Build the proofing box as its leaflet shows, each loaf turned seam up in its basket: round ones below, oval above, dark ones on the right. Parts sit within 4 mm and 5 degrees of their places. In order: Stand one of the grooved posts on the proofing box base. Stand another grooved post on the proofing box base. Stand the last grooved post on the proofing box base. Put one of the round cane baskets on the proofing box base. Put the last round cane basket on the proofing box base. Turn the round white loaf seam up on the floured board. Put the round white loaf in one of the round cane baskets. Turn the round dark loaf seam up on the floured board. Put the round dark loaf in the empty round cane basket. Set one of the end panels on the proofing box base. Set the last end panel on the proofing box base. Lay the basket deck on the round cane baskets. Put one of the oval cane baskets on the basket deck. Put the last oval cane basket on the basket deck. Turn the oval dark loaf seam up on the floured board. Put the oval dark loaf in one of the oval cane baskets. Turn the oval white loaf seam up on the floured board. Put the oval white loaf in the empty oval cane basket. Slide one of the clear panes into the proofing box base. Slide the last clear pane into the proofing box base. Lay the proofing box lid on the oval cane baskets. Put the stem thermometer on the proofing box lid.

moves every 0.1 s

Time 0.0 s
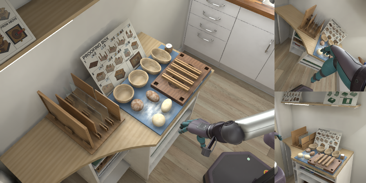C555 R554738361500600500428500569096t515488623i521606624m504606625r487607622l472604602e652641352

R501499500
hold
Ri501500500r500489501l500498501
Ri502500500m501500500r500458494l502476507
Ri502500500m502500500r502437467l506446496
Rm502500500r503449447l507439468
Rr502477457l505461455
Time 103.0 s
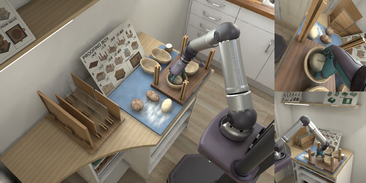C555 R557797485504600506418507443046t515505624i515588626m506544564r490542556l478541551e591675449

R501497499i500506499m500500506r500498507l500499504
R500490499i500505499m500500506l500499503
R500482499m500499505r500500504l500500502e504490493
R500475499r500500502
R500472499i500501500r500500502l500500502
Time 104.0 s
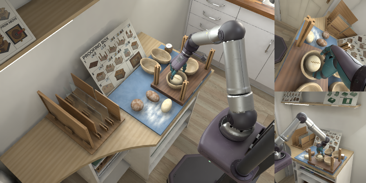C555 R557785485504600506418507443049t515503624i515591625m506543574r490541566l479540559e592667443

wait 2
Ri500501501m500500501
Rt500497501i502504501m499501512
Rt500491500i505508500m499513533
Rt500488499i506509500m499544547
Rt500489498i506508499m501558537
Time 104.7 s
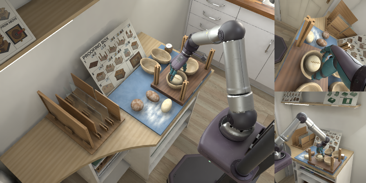C555 R557785485504600506418507443078t515492624i520601626m505569619r490541566l479540559e592667443

Ri504506499m501548516
Rm501525501
hold
hold
hold
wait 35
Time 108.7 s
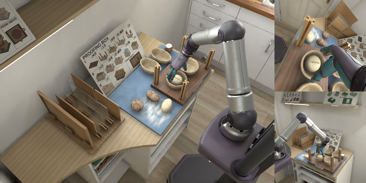C555 R557785485504600506418507443096t515488623i523605624m506606625r490541566l479540559e592667443

R496495491498501500500t500509501i500493501m500494500
R491491481496501499500i500490501
R483487468492502498500t500508501i500494500m500494500
R476484459489502496500i500497499m500494500e489489485
R469484453485502496500t500506501i500499501m500496501e486493487
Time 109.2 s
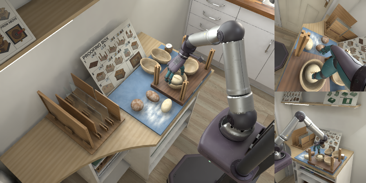C555 R551781474507600496417504444084t515498624i523596625m506597625r490541566l479540559e590665439

R462485452483501495500t500501500i500499500m500497500e482498491
R455489455480500494500e476507498
R448492462480499492500e469515504
R441496471480499490500e462525510
R436499479481499489500
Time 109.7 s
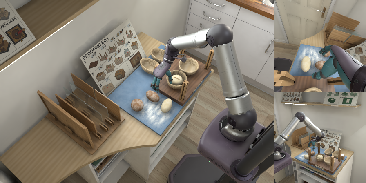C555 R531777457518594470417498444081t515499624i523595625m506595625r490541566l479540559e579668438

R434506486483498489500
R434513490485498489500
R435520493487498490500
R437525494488498491500
R443529495490498493500
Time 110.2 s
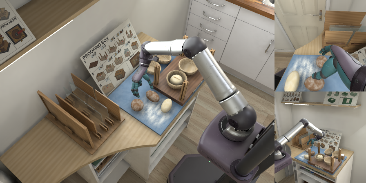C555 R507782453532583454419500442081t515499624i523595625m506595625r490541566l479540559e560689443

R451530495492498494500
R466528495494499496500
R480523494e487541504
R492515496498500499500
hold
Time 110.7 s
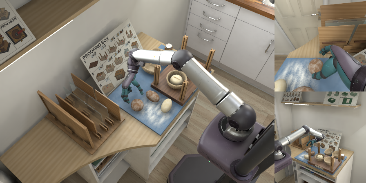C555 R493793450539576448420500440081t515499624i523595625m506595625r490541566l479540559e550710445

R500502499
hold
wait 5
R502499501
hold
hold
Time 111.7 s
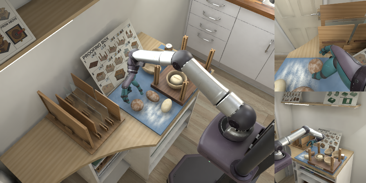C555 R493793451538576448420500440081t515499624i523595625m506595625r490541566l479540559e550711445

R502499500
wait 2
R503508496
R505517493
R507524490
R508526490
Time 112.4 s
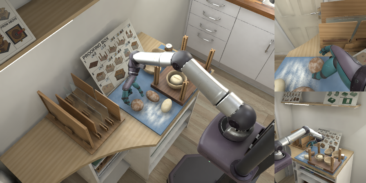C555 R494796449538576448420500440081t515499624i523595625m506595625r490541566l479540559e550712445

R507525491
R507521492
R505514494
hold
hold
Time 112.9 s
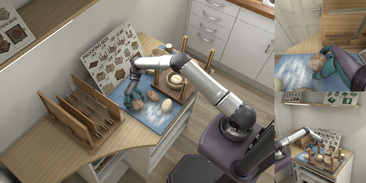C555 R496805446538576448420500440081t515499624i523595625m506595625r490541566l479540559e549714445

R501500500
hold
hold
Rt500512500i500487500m500488500
hold
Rt500511500i500488500m500488500
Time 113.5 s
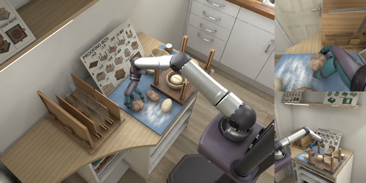C555 R496805446538576448420500440069t515504624i523587625m506588625r490541566l479540559e549715445

Rt500502500i500501500m501500500
Rt500507501i500499501m500499500r500500499l500500499
Rt501512500i500497500m500498499r500500497l500500497
Ri500495500m500496499
Rt501511500i500494500m500494500r500500497
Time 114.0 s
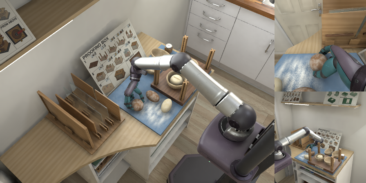C555 R496806446538576448420500440066t515506625i524587626m506588625r490540563l479540556e549715445

R502493499501500500500t500511500i499493500m500493500r500500497l501501498
R503483498502500501500t500511500l501501498
R506469496507502505500t501512500r500500497l501501498e512454496
R512456493514504511500r500500497l500500498
R518447490521507516500
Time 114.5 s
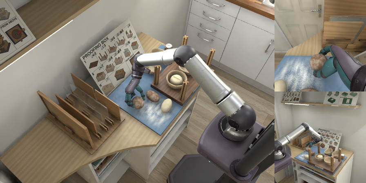C555 R498796445531583455418499443063t515508625i523585626m506586625r490540559l479541553e552702444

R523445486526508519500m500494499r500501497l500500498
R524448485529509521500
R523454484530509522500i500494500m500494499e557419460
R521460484530509522500t501511499r499501499l500501499e559433461
R518465484531508521500e558446464
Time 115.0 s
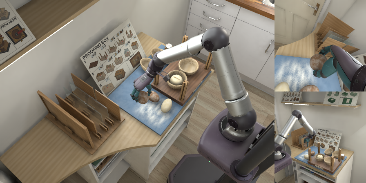C555 R504777441497599490412493453061t515509625i523584626m506585625r490542556l478541551e573664430

R514472485528507518500
R509480487524506514500
R505487490519505510500t500511499i500493499m500493499r500501499
R501490491517505508500e528493500
R500492491515504507500e524497504
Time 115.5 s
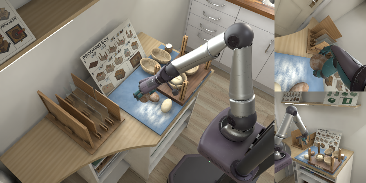C555 R506770438479595522410490458059t516509624i524583625m506583625r490543556l478542551e590653422

R499494490514504506500e511496497
R497497489512504504500e493493483
R494498489512504504500e479491471
R492497490512504504500e474491465
R491496492513504504500e473493464
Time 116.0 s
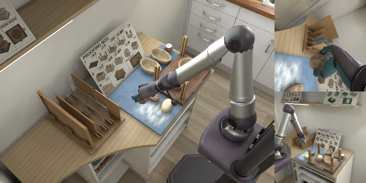C555 R504769434475589537409491461058t516510624i524583625m506583625r490543556l478542551e588650416

R490497492513505504500e472495464
R488500491515505504500e466499462
R486503489518506504500e461503460
R485505488520507504500t500513499i500493500m500494500
R488512487523509504500
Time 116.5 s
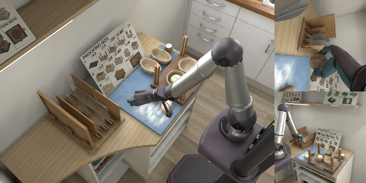C555 R497769430473576560406493466057t516510624i524582625m507582625r490543556l478542551e574650400

R496522487528510505500
R508534489533511505500
R520543493537511505500
R531549496538511505500
R540553499538510504500
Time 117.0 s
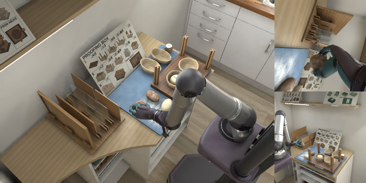C555 R502783428480539590402498479056t516511624i524582625m507582625r490543556l478542551e544669383

R542553500535509504500
R539551501530508503500
R531544500522506502500
R521535500514504501500
R511524500
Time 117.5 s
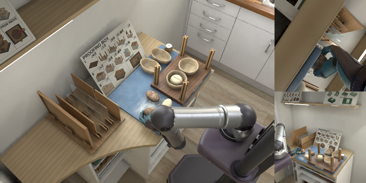C555 R514801429487505599401500487056t516511624i524582625m507581625r490543556l478542551e524709371

hold
hold
R502501500
hold
hold
Rt500509500i499495500m500496499
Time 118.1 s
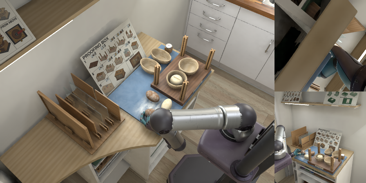C555 R515803429488504599401500488055t516511624i524582625m507581625r490543556l478542551e523714370

Rt500503500i500498500m500499500
Rt500499500i500501500m500501500
Rt500497500i500503500m500504500
Rt500495500i500505500m500505500
Rt499487500i499514500m500513500r500500503l500498504
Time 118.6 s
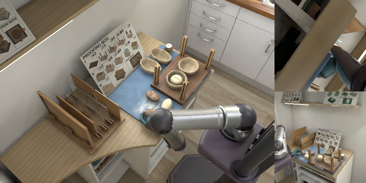C555 R515803429488504599401500488062t516507624i525585625m507585625r490543556l478542551e523714370

Ri499514500m500511500r500499503l500499503
Rt499494500i499507500r500498507l501498506
R501499499r500499503l501499504
R502493495i500498500l500500503
R502485491t500501500r500500502l500500502
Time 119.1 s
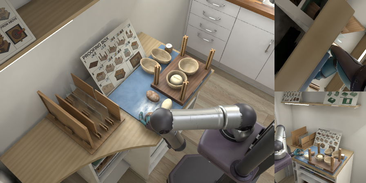C555 R515802428488504599401500488083t515498625i524596626m507596625r490541561l478540557e523714370

R503477486i500499500
R503473483
R503474484r500500502l501500501
R503478487r500500502
R502486492e505487499
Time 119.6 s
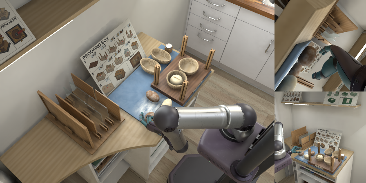C555 R516792422488505599401500488082t515498625i524595626m507596625r490541565l479539559e526703367

Rr500499501
hold
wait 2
Ri500501500m499499500
Rt500497500i498503500m499486498
Rt500494499i495507499m498461482
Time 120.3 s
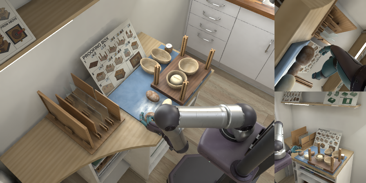C555 R516791422488504599401500488082t515498625i523597626m506592625r490540566l479539559e526701367

Rt500491499i493508499m499455463
Rt500492498i494507498m501465458
Rt500495499i496503499m501486471
hold
Rm500499494
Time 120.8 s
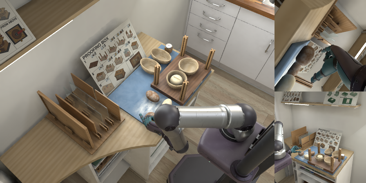C555 R516791422488504599401500488072t515488623i515606624m506544580r490540566l479539559e526701367

Rm500500496
R499498501497500500500t500509502i500490502
R495496504492500500500t500504501i500497501m500500498
R490494509484500500500t500512503i500490503m500500497r500501498l500500498
R485491513477500499500t500501500i500498500m500500499r500500501l500500501
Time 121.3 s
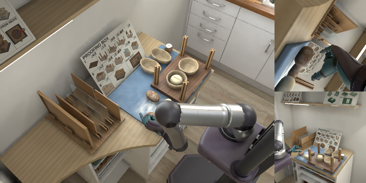C555 R514791423488512599401500488063t515494625i515600625m506544574r490540565l479539559e528696370

R483489515471501499500t500505501i500493501r500501500l500500499
R483488515467501498500t500507501i500492501m501500497r500501498l500500498
R485488513464501498500t500509501i500493500r500500497l501500497
R488488510463500498500t500507501r500500497
R492488507463500499500i500501499m500500497r500500497l501501498
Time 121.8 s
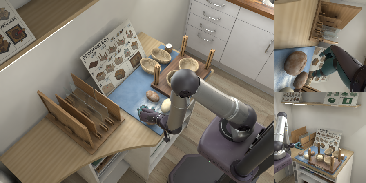C555 R507789428491554583401498490043t515505626i515582629m507544570r490541563l479539556e543671388

R498490505463501499500i500503499m500500497r500500497l500500498
R504492503464501498500i500504499m500500497r500500497l500500498
R510495501463502498500i500504499m500500497r500500497l500500498
R515498499464502497500i500504499m500500497l500501498
R518501497464503496500i500504499m500500497r500501497l500501498
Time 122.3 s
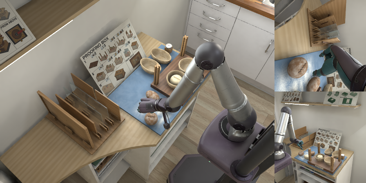C555 R508788427494589546400497493041t515506627i516581629m507544566r490541559l479540553e563657405

R520505496465503494500i500505499l500501498
R519508496467503493500i500505499m500501498
R516511497473502494500i500505499r499501499l500501499
R511514498480501496500i500505499
R507513498487501498500r499502499
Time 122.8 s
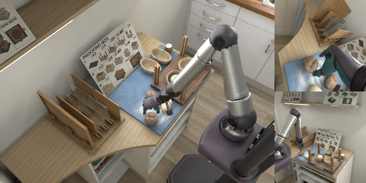C555 R514791424504600508400504497042t515506627i516581629m507545563r490542556l478541551e580661430

R503509499
hold
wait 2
R501500499
hold
hold
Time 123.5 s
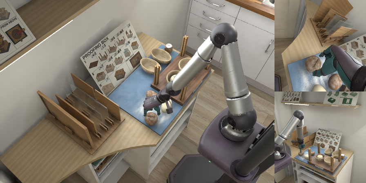C555 R516795424505600500400505497042t515506627i516581629m507545563r489543556l478542551e582664435

hold
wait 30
R502507499500502500500
R503514498500503500500
R504521497500503500500
R503523498500503500500
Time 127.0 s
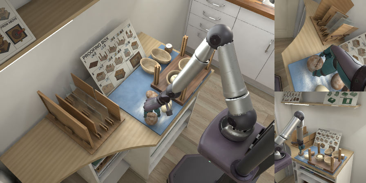C555 R516799423505600500400505500043t515506627i516583629m507545563r489543556l478542551e579666436

R503522499t500497500i499507499
R503519499m500500501r500500501l500500501
R502513500i500504499r500499501
Rt500502500i500501499
Rt500505500i500499499
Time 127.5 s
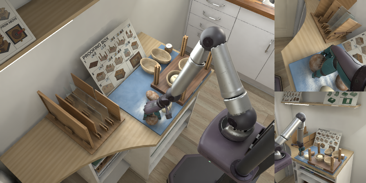C555 R516805423505600499400505501051t515500626i515588628m507545564r490542557l478542552e574671438

Rt500506501i500498500l501500500
Rr500501499
Rm500500499l501500499
Ri500500499
Rt500506500
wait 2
R502495501i500500499
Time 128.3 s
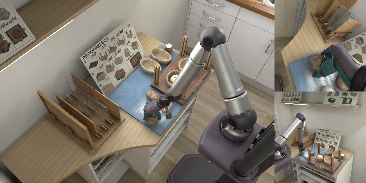C555 R516805423505600499400506501048t515502626i515586628m507545563r490543556l478542551e573671438

R503485503500501500500
R507475512501502498500
R513468525501505495500i500501499
R520466538501507493500i500502499
R525467547501508492500i500503499
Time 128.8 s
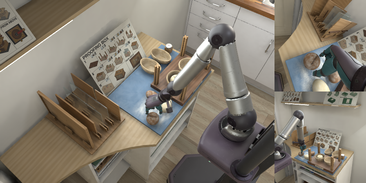C555 R520796430510600500401510506042t515506626i515582629m507545563r490543556l478542551e582663434

R529470552501509493500i500504499
R532472553501510494500t500500498i499510497m499499512r500497510l501497509
R535475553501510497500t500501498i499509497
R538477553500511499500t500502499i500506497
R541480553500511502500t500509499i500497498l500500502
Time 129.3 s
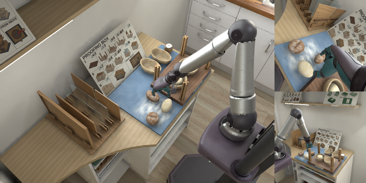C555 R532785452516599499403516519044t515508625i515589626m506544574r490540565l479539559e599658433

R542482551501511503500t500511500i500492500
R531488536502508503500t500510500i500489500
R517493520t500510500i500488500
Ri500489500
R501499501t500502500i500494500
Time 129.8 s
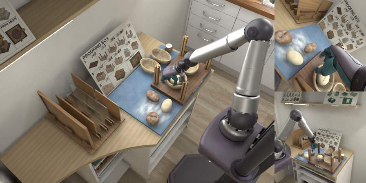C555 R542781466513599499405513529021t515523625i515575626m506544575r490540566l479539560e613658434

hold
Rt501503499i501495499m500500499
R498500496500499500500t501500500i500499500
R494501491500497501500t500488501i499511501
R489503485500494501500t500476501i499523501m500500501
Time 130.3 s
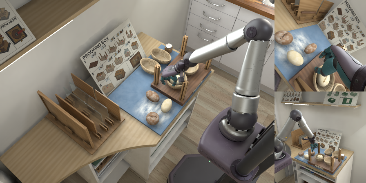C555 R541781464513599499405512528028t515517625i515578627m506544574r490540566l479539560e612658434

R485504479501492501500t500477499i500522499
R482505472501490502500t500485499
R479506466501488502500
R478506462500487502500
R478506460500486502500
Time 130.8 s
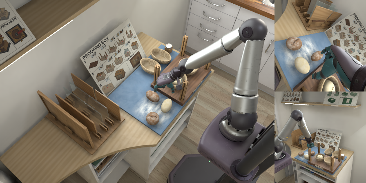C555 R533783452510599502401510513057t515498624i515595625m506544575r490540566l479539560e608659435

R478507459499486502500
R479508459499486502500
R479508459499486503500
R480509458498486502500
R481511460498487502500
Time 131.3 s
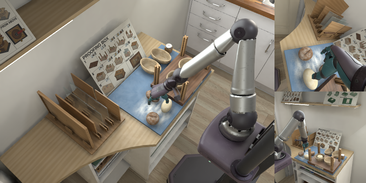C555 R524787435507600502401508493057t515498624i515595625m506544575r490540566l479539560e601662438

R482512462498488502500
R484514467498489502500
R487514473499491502500
R492515481499494501500
R496514489
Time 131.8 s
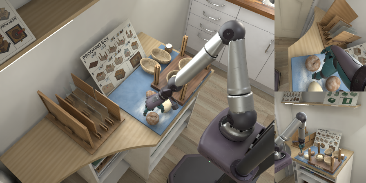C555 R519793424505600501402505479057t515498624i515595625m506544575r490540566l479539560e592667442

R499510495
hold
hold
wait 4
R500500500
hold
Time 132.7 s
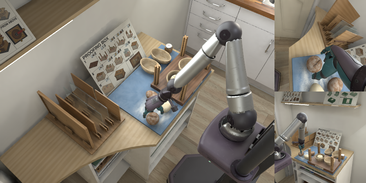C555 R518795423505600501402505479057t515498624i515595625m506544575r490540566l479539560e590668443

hold
hold
R501504499500503500500
R501509499500507500500
R501515500500509500500
R501520500501510500500
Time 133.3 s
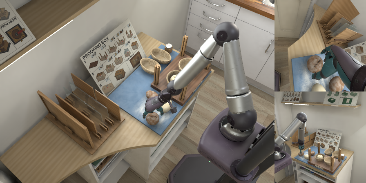C555 R518798423505600500401505485057t515498624i515595625m506544575r490540566l479539560e586669442

R501523500501508500500
R501522499
R502516500
hold
hold
